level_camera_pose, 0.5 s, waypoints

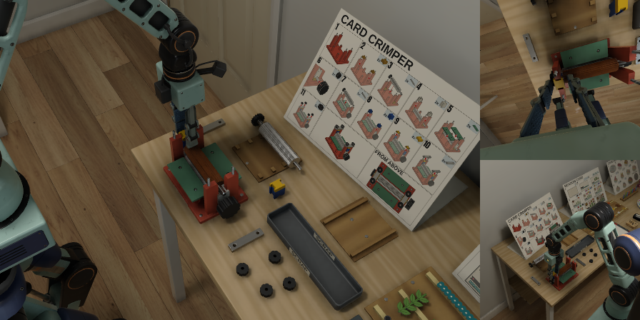R -113 992 865, 0 100 1, 53 1 -85, 38. Base. Camera 1104, 0 78 62, 100 -1 0
R472748466500600501553501415038 B500500500

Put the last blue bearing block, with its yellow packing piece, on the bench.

R472748466500600501553500415000
